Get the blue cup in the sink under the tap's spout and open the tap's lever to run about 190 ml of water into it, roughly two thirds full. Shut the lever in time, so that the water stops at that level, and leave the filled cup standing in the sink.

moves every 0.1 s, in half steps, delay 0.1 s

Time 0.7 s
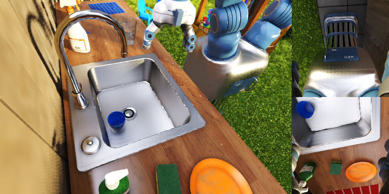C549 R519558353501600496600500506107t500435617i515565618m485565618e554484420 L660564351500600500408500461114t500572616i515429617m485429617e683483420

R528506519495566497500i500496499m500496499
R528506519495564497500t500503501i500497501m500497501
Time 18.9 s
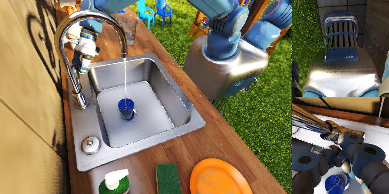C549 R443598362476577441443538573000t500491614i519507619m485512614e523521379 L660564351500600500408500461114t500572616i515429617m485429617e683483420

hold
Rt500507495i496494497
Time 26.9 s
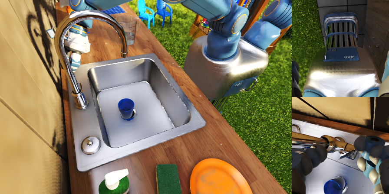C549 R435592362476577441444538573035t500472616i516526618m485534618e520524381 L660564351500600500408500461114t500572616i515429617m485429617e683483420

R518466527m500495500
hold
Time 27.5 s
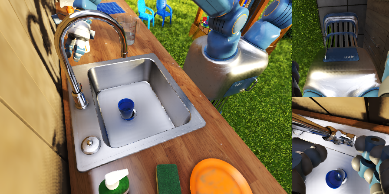C549 R439585368476578442444538573032t500472616i516527618m485527617e523517384 L660564351500600500408500461114t500572616i515429617m485429617e683483420

R517482521t500486500i500514500m500514500
R528472534t500483500i500518500m500518500e521468505
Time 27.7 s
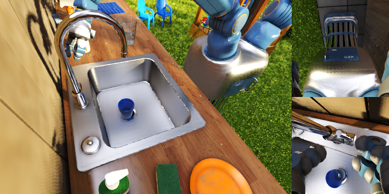C549 R440584369476578442444538573036t500469616i516529618m485529617e524516384 L660564351500600500408500461114t500572616i515429617m485429617e683483420

R536464542t500482500i500518500m500518500
R538460546t500487500
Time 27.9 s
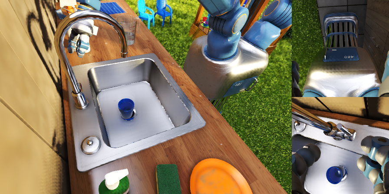C549 R443582372476577442444538573053t500461616i516537618m485537618e526513385 L660564351500600500408500461114t500572616i515429617m485429617e683483420

R538460546
R538460546
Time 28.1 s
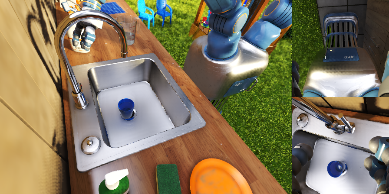C549 R447577377476577441444538573072t500452616i516546618m485546618e529508386 L660564351500600500408500461114t500572616i515429617m485429617e683483420

R538462543
R531470536
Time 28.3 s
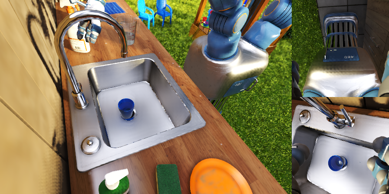C549 R451573382476577441444538573078t500449616i516549618m485549618e532503389 L660564351500600500408500461114t500572616i515429617m485429617e683483420

R521478526
R509488511
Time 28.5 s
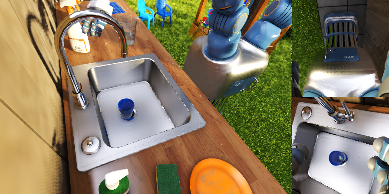C549 R455569387476577442444538573079t500448616i516550618m485550618e535500391 L660564351500600500408500461114t500572616i515429617m485429617e683483420

R502498504
hold
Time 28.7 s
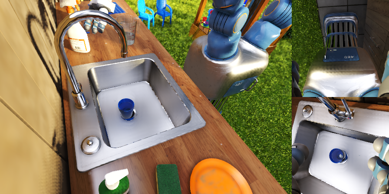C549 R456568388476577442444538573079t500448616i516550618m485550618e536498392 L660564351500600500408500461114t500572616i515429617m485429617e683483420

hold
R500498500
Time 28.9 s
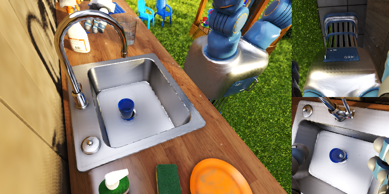C549 R456568388476578442444538573079t500448616i516550618m485550618e536498392 L660564351500600500408500461114t500572616i515429617m485429617e683483420

hold
hold
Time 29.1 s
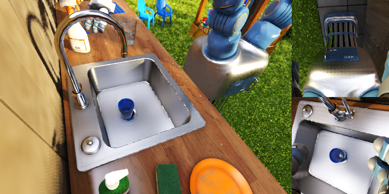C549 R456568388476578442444538573079t500448616i516550618m485550618e536498392 L660564351500600500408500461114t500572616i515429617m485429617e683483420

hold
hold
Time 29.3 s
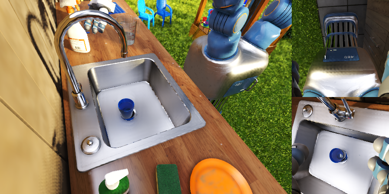C549 R456568388476578442444538573079t500448616i516550618m485550618e536498392 L660564351500600500408500461114t500572616i515429617m485429617e683483420

hold
hold
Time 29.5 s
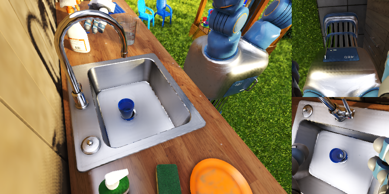C549 R456568388476578442444538573079t500448616i516550618m485550618e536498392 L660564351500600500408500461114t500572616i515429617m485429617e683483420

hold
hold
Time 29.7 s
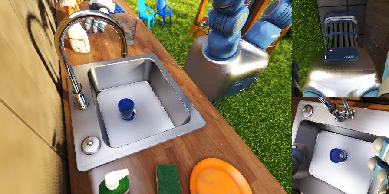C549 R456568388476578442444538573079t500448616i516550618m485550618e536498392 L660564351500600500408500461114t500572616i515429617m485429617e683483420

hold
hold
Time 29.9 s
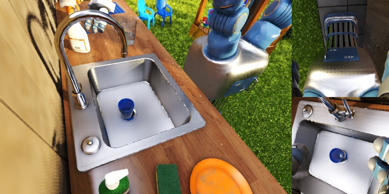C549 R456568388476578442444538573079t500448616i516550618m485550618e536498392 L660564351500600500408500461114t500572616i515429617m485429617e683483420

hold
hold
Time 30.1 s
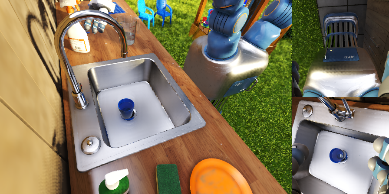C549 R456568388476578442444538573079t500448616i516550618m485550618e536498392 L660564351500600500408500461114t500572616i515429617m485429617e683483420

done
